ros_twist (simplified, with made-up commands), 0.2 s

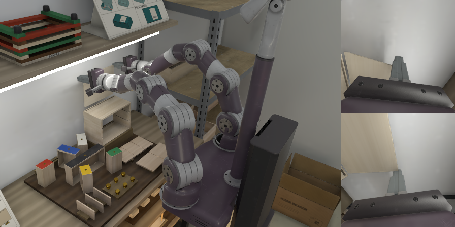R 716 -239 385, 98 -1 -21, 21 -1 98, 0. L 713 -10 392, 98 2 -20, 20 1 98, 0. Base. Camera -312 916 1042, 44 -74 -51, -83 -55 8

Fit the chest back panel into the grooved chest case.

right_twist: {linear: {x: -0.005, y: -0.011, z: -0.041}, angular: {x: -0.06, y: -0.05, z: -0.03}}
right_gripper: {position: 0.000}
left_twist: {linear: {x: 0.003, y: -0.005, z: -0.060}, angular: {x: -0.10, y: 0.00, z: -0.02}}
left_gripper: {position: 0.000}
cmd_vel: {linear: {x: 0.000, y: 0.000}, angular: {z: 0.00}}
